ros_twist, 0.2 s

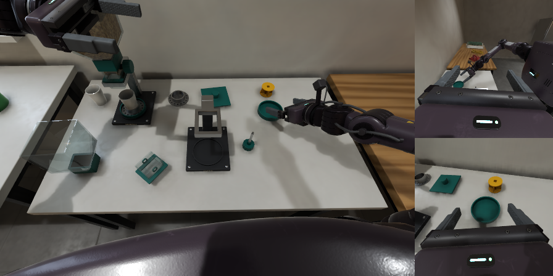R 544 -349 85, 80 22 -56, 25 -97 -2, 110. L 474 86 425, -25 -97 -7, -97 25 0, 110. Base. Camera 124 -11 587, 53 -8 -84, -14 -99 0

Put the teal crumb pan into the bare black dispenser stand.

right_twist: {linear: {x: 0.059, y: 0.013, z: -0.091}, angular: {x: -0.04, y: -0.11, z: 0.04}}
right_gripper: {position: 0.110}
left_twist: {linear: {x: 0.000, y: 0.000, z: 0.000}, angular: {x: 0.00, y: 0.00, z: 0.00}}
left_gripper: {position: 0.110}
cmd_vel: {linear: {x: 0.000, y: 0.000}, angular: {z: 0.00}}
